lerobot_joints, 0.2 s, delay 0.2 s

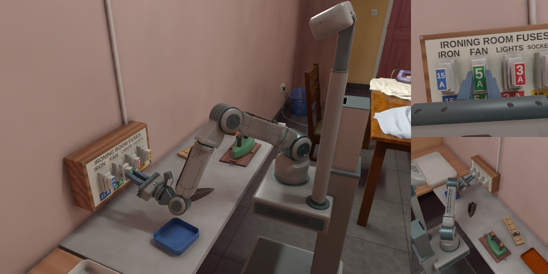R joints -51 55 7 94 47 -95 152, 578 450 197, 94 0 35, 0 -100 0, 19. Torso joints 464. Base. Camera -116 1206 816, 40 -81 -43, -90 -43 -2
{"j1.pos": -50.7, "j2.pos": 55.4, "j3.pos": 6.7, "j4.pos": 94.0, "j5.pos": 46.6, "j6.pos": -94.7, "j7.pos": 152.0, "grip.pos": 17, "t1.pos": 464.0, "forward.pos": 0.0, "left.pos": 0.0, "turn_left.pos": 0.0}

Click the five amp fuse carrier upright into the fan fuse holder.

{"j1.pos": -49.9, "j2.pos": 56.2, "j3.pos": 6.4, "j4.pos": 92.0, "j5.pos": 46.2, "j6.pos": -93.6, "j7.pos": 151.5, "grip.pos": 0, "t1.pos": 464.0, "forward.pos": 0.0, "left.pos": 0.0, "turn_left.pos": 0.0}
